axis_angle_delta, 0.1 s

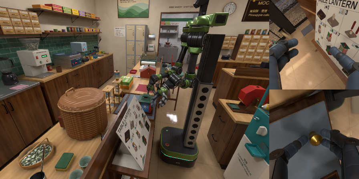R 403 87 919, -27 7 -96, -93 26 28, 25, tips 0 -21 146, 12 21 147, -12 21 147. L 341 638 1161, 27 86 -44, 73 -48 -49, 65, tips 0 41 145, 12 -40 146, -12 -40 146. Base. Camera 333 1383 1611, 19 -89 -42, -98 -22 1

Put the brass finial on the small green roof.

right position: 0.0 0.1 0.0; rotation: 0.55 -0.82 -0.18 0.1; gripper: 0.4; thumb: 0.0 0.7 0.0; index: 0.0 -0.7 0.0; middle: 0.0 -0.7 0.0
left position: 0.0 0.0 0.0; gripper: 6.4; thumb: 0.0 0.0 0.0; index: 0.0 0.0 0.0; middle: 0.0 0.0 0.0
base: 0.0 0.0 0.0
